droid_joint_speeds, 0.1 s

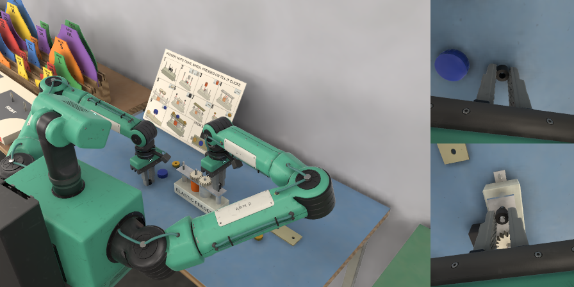R joints 117 45 -105 121 -72 84 -8, 469 -175 976, 0 -1 -100, -99 17 0, 17. L joints 100 37 -103 123 93 -80 -15, 451 114 865, 0 0 -100, -99 17 0, 17. Torso joints 526. Base. Camera -426 -755 1924, 67 44 -59, 55 -83 0

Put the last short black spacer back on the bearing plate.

[-0.07, 0.00, -0.03, 0.02, -0.08, -0.05, 0.03, 0.90, 0.00, 0.01, 0.00, 0.01, 0.00, 0.00, 0.01, 0.89, 0.000, 0.000, 0.000, 0.00]
